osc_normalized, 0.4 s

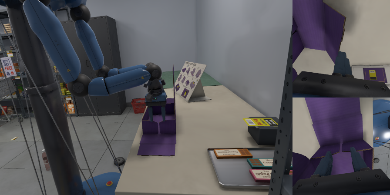R 478 -122 888, 1 0 -100, -99 16 -1, 49. L 550 262 881, 38 -5 -92, 16 99 1, 0. Base. Camera 460 -880 1222, -4 96 -28, 100 1 -9

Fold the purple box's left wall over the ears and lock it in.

[0.000, 0.000, 0.000, 0.000, 0.000, 0.000, -0.07, -0.048, -0.273, 0.019, 0.005, 0.005, -0.007, 0.57, 0.000, 0.000, 0.000]
